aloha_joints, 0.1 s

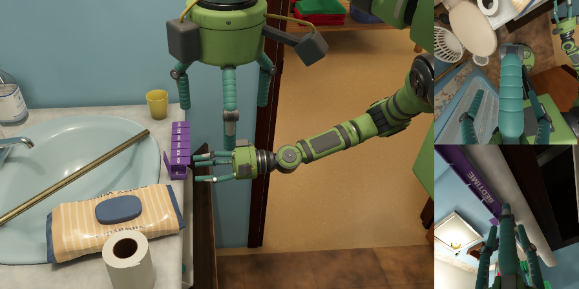R joints -18 41 -8 103 95 18 33, 518 -357 805, 100 0 -5, -5 0 -100, 49. L joints 137 -6 -119 50 -35 100 -132, 476 -31 1176, 0 0 -100, 0 -100 0, 102. Torso joints 668. Camera 506 348 1439, -4 -78 -62, -100 6 -1
[2.394, -0.099, -2.075, 0.875, -0.604, 1.738, -2.304, 1.00, -0.308, 0.722, -0.141, 1.800, 1.660, 0.307, 0.583, 0.48, 0.668]

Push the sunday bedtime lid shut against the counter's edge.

[2.393, -0.100, -2.075, 0.873, -0.604, 1.738, -2.305, 1.00, -0.281, 0.724, -0.145, 1.783, 1.684, 0.288, 0.567, 0.48, 0.668]
